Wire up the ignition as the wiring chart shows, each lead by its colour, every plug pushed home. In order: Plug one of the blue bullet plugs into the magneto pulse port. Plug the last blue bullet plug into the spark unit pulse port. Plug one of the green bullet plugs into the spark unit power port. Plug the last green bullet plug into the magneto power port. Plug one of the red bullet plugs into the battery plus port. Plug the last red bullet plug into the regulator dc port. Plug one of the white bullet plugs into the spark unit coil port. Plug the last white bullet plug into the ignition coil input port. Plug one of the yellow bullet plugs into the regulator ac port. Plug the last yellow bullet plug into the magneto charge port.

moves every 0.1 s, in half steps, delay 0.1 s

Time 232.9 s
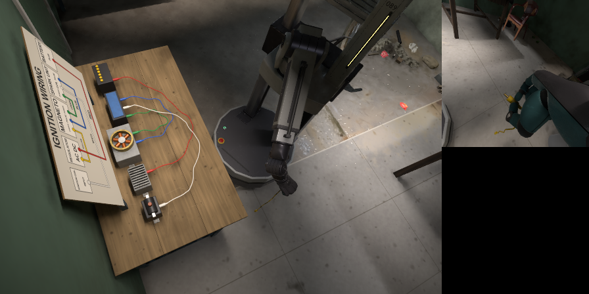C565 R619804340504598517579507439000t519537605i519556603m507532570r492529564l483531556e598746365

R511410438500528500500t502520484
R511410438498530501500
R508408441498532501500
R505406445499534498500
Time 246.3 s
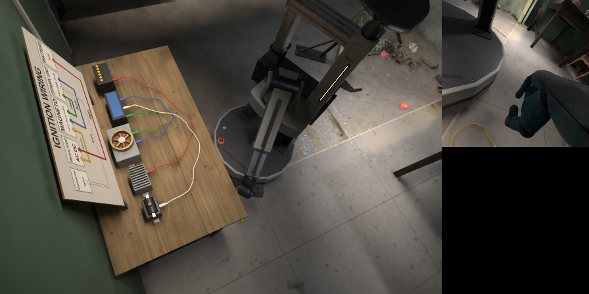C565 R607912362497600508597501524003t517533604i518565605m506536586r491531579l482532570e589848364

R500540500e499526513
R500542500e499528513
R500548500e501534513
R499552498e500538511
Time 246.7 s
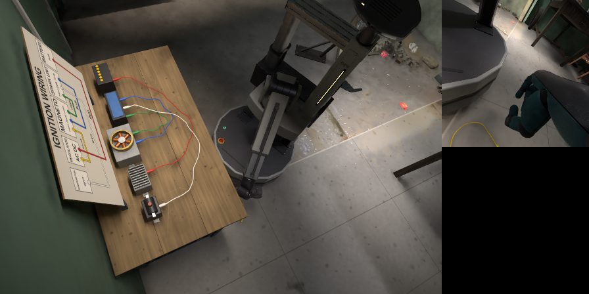C565 R607920362497600508597501524003t517533604i518565605m506536586r491531579l482532570e589856364

R499552498e498538511
R500548500e500534511
R502548499e501534513
R502548499e500534511
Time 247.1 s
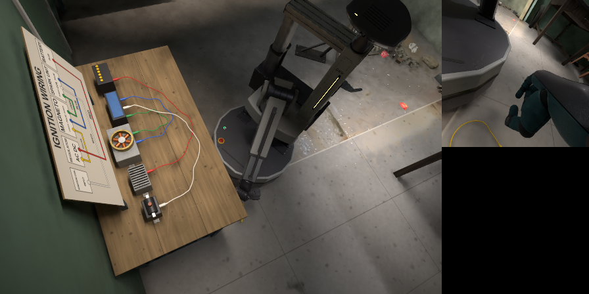C565 R607930362497600508597501524003t517533604i518565605m506536586r491531579l482532570e589866364

R499550498e499536509
R499550498e499536509
R499546498e497532510
R500540500e500526511
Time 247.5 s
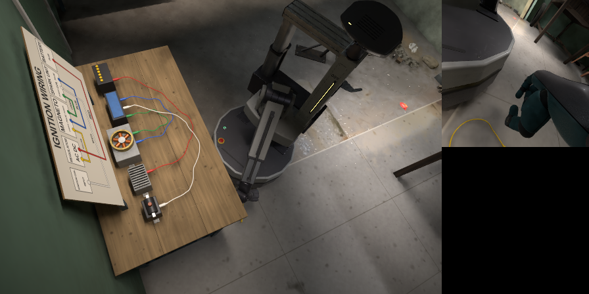C565 R607939362497600508597501524003t517533604i518565605m506536586r491531579l482532570e589875364

R500534500e500520511
R500526500e502514512
R500520500e500506511
R500514500e499500509
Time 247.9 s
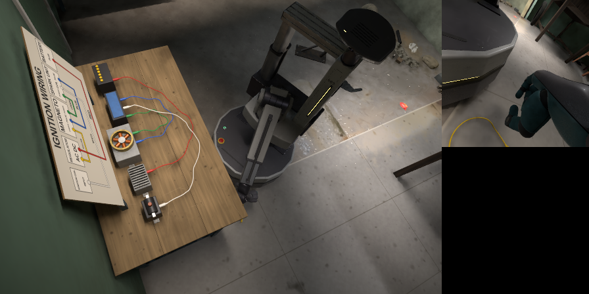C565 R607945362497600508597501524003t517533604i518565605m506536586r491531579l482532570e589882365

hold
hold
hold
hold
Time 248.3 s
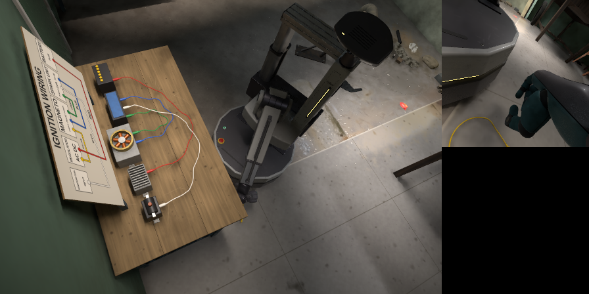C565 R607947362496600508597501524003t517533604i518565605m506536586r491531579l482532570e589883365

hold
R500506500
R500512500
R500524500e499508509
R499536498e501522508
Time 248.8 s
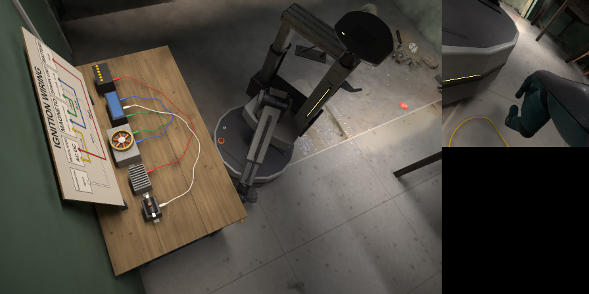C565 R607948362497600508597501524003t517533604i518565605m506536586r491531579l482532570e589884365

R499546498e501532508
R499554498e501540508
R500556500e501540508
R500548500e501534508
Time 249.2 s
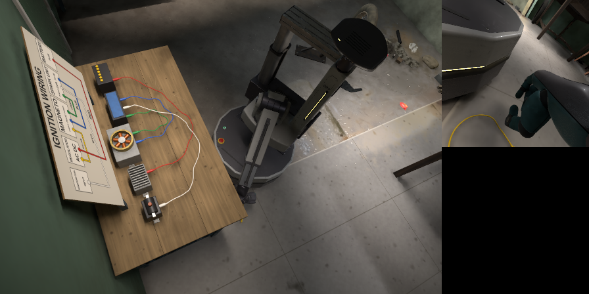C565 R607958362497600508597501524003t517533604i518565605m506536586r491531579l482532570e589892365

R502546499e501532508
R502548499e501534508
R500548500e501534508
R499550498e498536507
